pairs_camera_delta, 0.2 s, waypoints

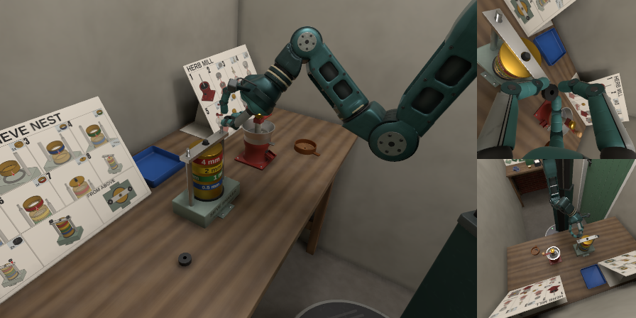R -27 -111 753, -66 30 68, 19 -82 55, 23, tips 0 -23 152, 11 6 148, -21 12 152. Base. Camera 577, 3 -83 -55

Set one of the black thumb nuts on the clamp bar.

position x=-11 y=+0 z=+8 rotation rx=-0.5 ry=+0.3 rz=-0.4 grip=-15 thumb thumb_x=+0 thumb_y=+8 thumb_z=-3 index index_x=+0 index_y=+0 index_z=+0 middle middle_x=+10 middle_y=-6 middle_z=-4 | base forward=+0 left=+0 turn_left=+0.0
